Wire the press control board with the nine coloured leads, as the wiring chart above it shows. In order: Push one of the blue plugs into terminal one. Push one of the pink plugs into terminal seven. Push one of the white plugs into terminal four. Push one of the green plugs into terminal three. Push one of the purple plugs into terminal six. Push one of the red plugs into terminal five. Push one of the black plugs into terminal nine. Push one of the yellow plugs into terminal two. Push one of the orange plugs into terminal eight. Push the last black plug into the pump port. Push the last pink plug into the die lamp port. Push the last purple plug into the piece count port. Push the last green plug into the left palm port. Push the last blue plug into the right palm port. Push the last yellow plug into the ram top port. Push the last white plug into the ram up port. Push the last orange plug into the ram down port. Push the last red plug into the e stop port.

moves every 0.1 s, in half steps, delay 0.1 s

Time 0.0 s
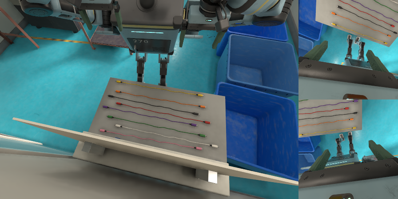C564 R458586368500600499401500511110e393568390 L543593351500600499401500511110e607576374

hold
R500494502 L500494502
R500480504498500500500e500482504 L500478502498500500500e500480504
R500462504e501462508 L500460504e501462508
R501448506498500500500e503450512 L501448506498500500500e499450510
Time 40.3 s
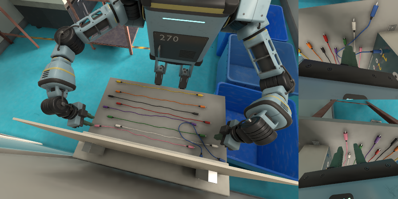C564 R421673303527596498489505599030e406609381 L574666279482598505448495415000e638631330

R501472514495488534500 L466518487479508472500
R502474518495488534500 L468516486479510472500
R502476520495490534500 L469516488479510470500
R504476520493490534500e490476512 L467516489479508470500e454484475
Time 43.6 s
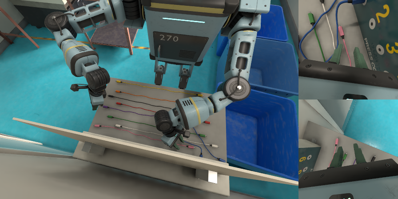C564 R425659319458589483462500592030e401598389 L535685273544582464437500423033e582622319

L500522500
L500520500
L500516500
hold
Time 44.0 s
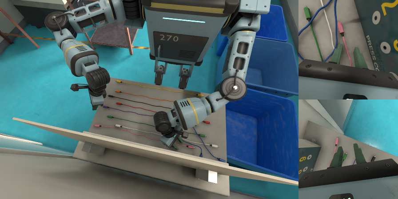C564 R425659319458589483461500592030e401598389 L535688273545582464437500422033e580624320

hold
hold
R500500498
L510508498
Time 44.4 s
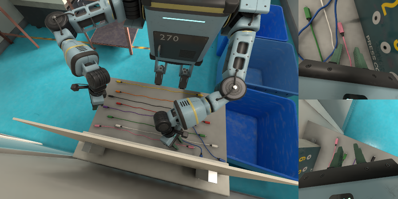C564 R425659319458589483461500592030e401598389 L535688273545582463437500422033e580624320

L524502497
L541498493
L553498488
L547498490
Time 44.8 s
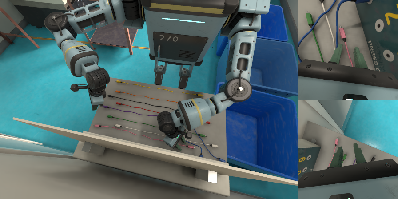C564 R425659319458589483462500592030e401598389 L541688272544582464437500423033e585624319

L541498491
L531500493
L516504497
hold
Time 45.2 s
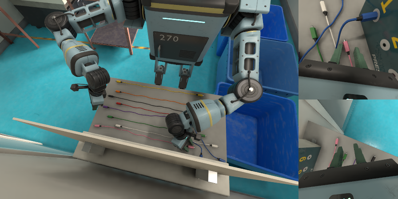C564 R425659319458589483461500592030e401598389 L548688271544582464436500423033e594623317

hold
L500502500500500500467
hold
hold
hold
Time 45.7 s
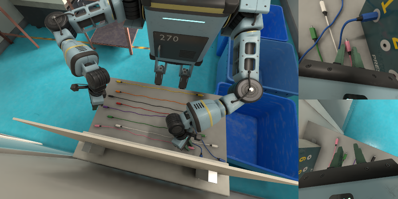C564 R425659319458589483462500592030e401598389 L548688271544582464436500423014e594623317

hold
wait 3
L503480512500504502500
L499460525499510504500
L483444534497520507500e537484492
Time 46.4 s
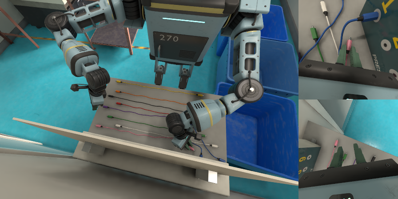C564 R425659319458589483461500592030e401598389 L549687272543582463435500424013e595623317

L463446539498530509500
L440460534496532511500
L422472527496532511500
L413486523496534511500
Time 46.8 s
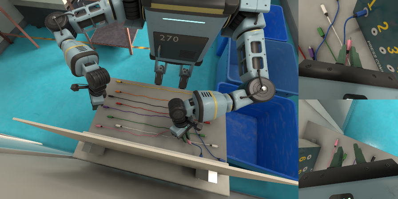C564 R425659319458589483462500592030e401598389 L541676279529584454422493438013e601619315

L412490519497534513500
L410490520497534513500
L411490522497534513500
L411492522495532513500
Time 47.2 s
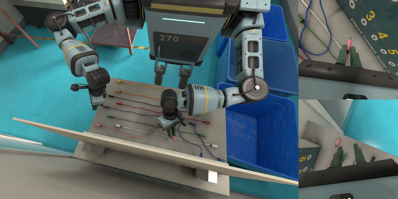C564 R425659319458589483462500592030e401598389 L522673284510584447410484459013e593618315

L413492521495532513500
L413490521496534511500
L413490521496534511500
L411492522497534513500
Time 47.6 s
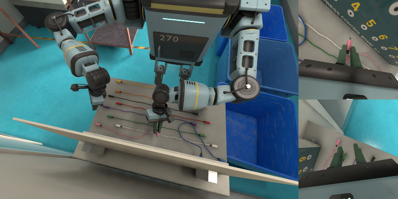C564 R425659319458589483462500592030e401598389 L503671288489582444405475483013e586617316

L412494517497532513500
L416504500497532513500
L424518482497532513500
L450526470498524509500
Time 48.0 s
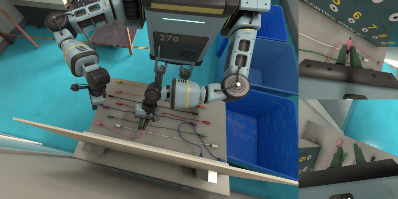C564 R425659319458589483462500592030e401598389 L483670291468579447406467508013e578617318

L476526466497514505500
L492516475
L498506492500502502500
hold
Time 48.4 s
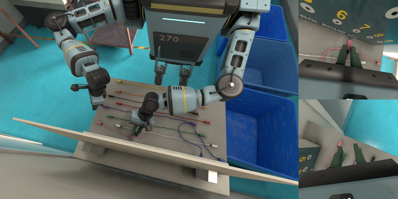C564 R425659319458589483461500592030e401598389 L476675285458576450409463520013e575620320

hold
hold
hold
hold
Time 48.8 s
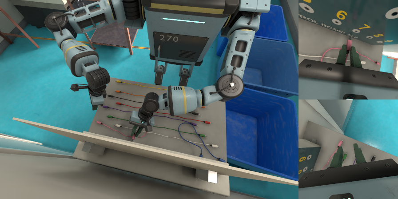C564 R425659319458589483461500592030e401598389 L476675285458576451409463520013e575620320

hold
L487496497
L476492491500498500500
L479492488
